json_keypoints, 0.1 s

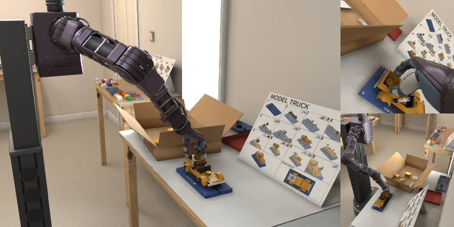R 448 -317 80, 0 0 -100, 100 0 0, 31, tips 13 18 105, 20 62 106, 6 61 105, -8 34 55, -18 32 50. Base. Camera -107 -1347 575, 39 88 -28, 91 -41 -1
{"arm": {"points": [448.5, -317.2, 200.0, 422.7, -317.3, 80.0, 473.8, -317.1, 80.0], "thumb": [12.8, 17.8, 104.6], "index": [19.8, 61.7, 105.6], "middle": [5.5, 61.3, 105.1], "ring": [-7.9, 34.0, 55.3], "little": [-18.2, 32.3, 50.0]}, "base": [0.0, 0.0, 0.000]}

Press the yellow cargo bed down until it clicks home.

{"arm": {"points": [448.2, -317.6, 195.8, 422.0, -317.7, 75.8, 473.9, -317.5, 75.7], "thumb": [13.0, 17.1, 104.7], "index": [19.8, 62.0, 105.7], "middle": [5.5, 61.2, 105.3], "ring": [-7.8, 34.0, 55.5], "little": [-18.1, 32.3, 50.1]}, "base": [0.1, -0.1, 0.000]}
